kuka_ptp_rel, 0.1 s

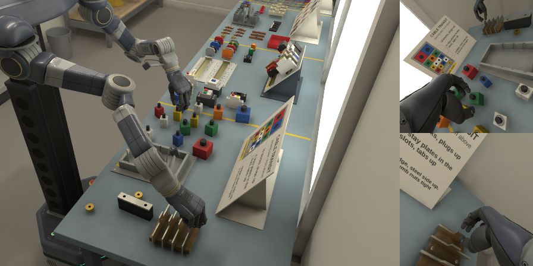R joints -11 72 87 52 -45 -55 -53, 681 -336 96, 0 0 -100, 100 -1 0, 15, tips 15 32 124, 24 61 126, 6 62 125, -10 40 66, -21 39 60. L joints 64 40 -81 114 41 -77 5, 448 151 132, 0 0 -100, -86 51 0, 32, tips 15 -23 124, 24 -70 125, 6 -71 125, -10 -40 66, -21 -39 60. Torso joints 637. Base. Camera 877 -953 960, -22 74 -63, 95 32 5

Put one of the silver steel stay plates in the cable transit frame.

R: PTP_REL {A1 0.27, A2 -0.76, A3 0.05, A4 -0.85, A5 0.50, A6 0.87, A7 0.02}
R: GRIP(5.9)
R: SET_thumb({thumb_x 0.0, thumb_y 2.5, thumb_z 0.0})
R: SET_index({index_x 0.0, index_y -3.0, index_z 0.0})
R: SET_middle({middle_x 0.0, middle_y -2.1, middle_z 0.0})
L: GRIP(32.5)
